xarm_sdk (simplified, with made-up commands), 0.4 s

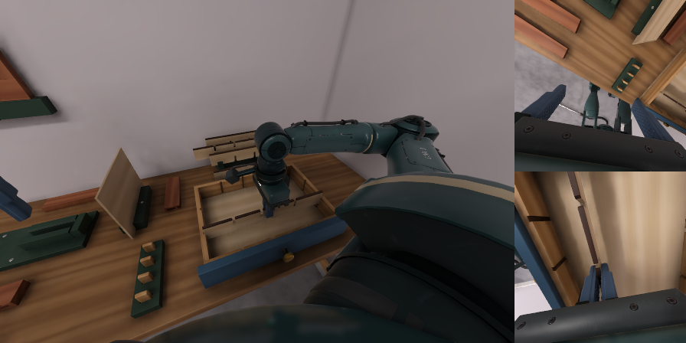R 308 -262 69, 0 0 -100, 95 -31 0, 5. L 387 149 271, 0 0 -100, 0 -100 0, 110. Base. Camera 96 -54 438, 61 -49 -62, -63 -78 0
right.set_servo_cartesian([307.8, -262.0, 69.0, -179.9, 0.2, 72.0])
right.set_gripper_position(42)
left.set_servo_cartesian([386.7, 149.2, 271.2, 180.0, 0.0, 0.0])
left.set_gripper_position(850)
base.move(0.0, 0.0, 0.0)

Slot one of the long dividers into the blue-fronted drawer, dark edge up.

right.set_servo_cartesian([309.0, -261.8, 43.2, -180.1, 0.2, 71.9])
right.set_gripper_position(0)
left.set_servo_cartesian([386.9, 149.1, 271.1, 180.0, 0.0, 0.0])
base.move(-0.1, 0.1, 0.0)
